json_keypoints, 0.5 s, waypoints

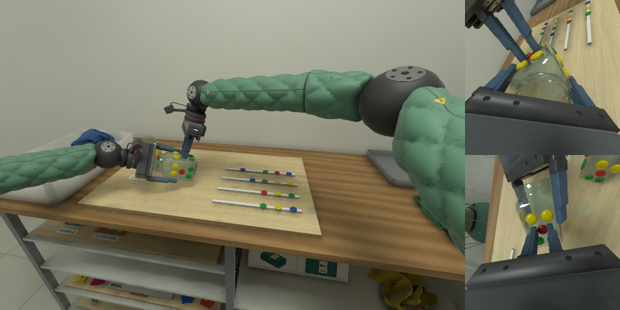R 720 396 940, -21 27 -94, 81 59 -1, 19. L 699 426 898, 55 -76 -35, -72 -22 -66, 100. Camera 149 37 1264, 85 27 -45, 31 -95 0
{"right": {"points": [746.2, 363.8, 1052.7, 704.6, 384.6, 940.3, 736.3, 407.8, 939.7]}, "left": {"points": [632.7, 516.9, 939.8, 655.9, 412.7, 858.5, 741.7, 438.7, 938.0]}}

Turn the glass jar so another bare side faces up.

{"right": {"points": [744.9, 364.0, 1051.3, 697.3, 380.7, 939.0, 741.4, 412.4, 938.2]}, "left": {"points": [632.3, 516.8, 941.1, 659.3, 413.1, 864.0, 737.7, 437.5, 936.9]}}
